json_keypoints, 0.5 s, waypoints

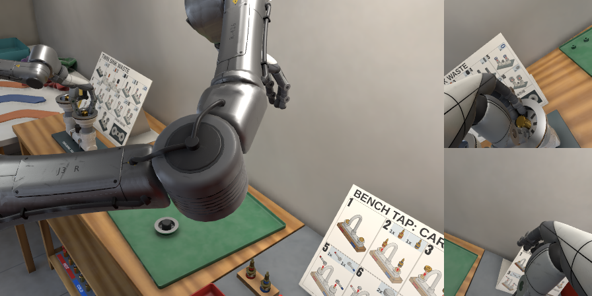R 667 -139 491, 0 0 -100, 100 0 0, 104, tips 9 -10 133, 25 112 135, 7 113 135, -11 113 131. L 436 590 192, -1 -1 -100, -96 -28 1, 23, tips 15 -31 134, 26 -70 136, 7 -70 135, -11 -43 71. Base. Camera 239 -785 843, 42 75 -51, 88 -46 5
{"right": {"points": [666.7, -138.8, 611.5, 604.7, -139.1, 491.5, 728.4, -139.0, 491.4], "thumb": [8.8, -10.0, 133.1], "index": [24.9, 112.2, 134.9], "middle": [6.5, 112.7, 135.3], "ring": [-11.4, 113.1, 131.3]}, "left": {"points": [437.1, 591.2, 311.7, 415.5, 583.6, 192.0, 456.3, 595.7, 191.4], "thumb": [15.4, -31.3, 134.0], "index": [25.7, -69.9, 135.7], "middle": [6.7, -70.2, 135.5], "ring": [-10.7, -43.3, 71.2]}, "base": [0.0, 0.0, 0.000]}

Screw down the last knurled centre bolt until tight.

{"right": {"points": [668.4, -140.2, 609.1, 606.2, -140.5, 489.3, 729.9, -140.5, 488.9]}, "left": {"points": [437.3, 588.7, 309.1, 430.6, 582.2, 189.1, 445.1, 596.1, 189.2], "thumb": [15.7, -35.5, 135.1], "index": [25.8, -58.4, 135.8], "middle": [6.7, -61.0, 135.6], "ring": [-10.7, -43.0, 70.5]}, "base": [-0.1, 0.0, 0.000]}
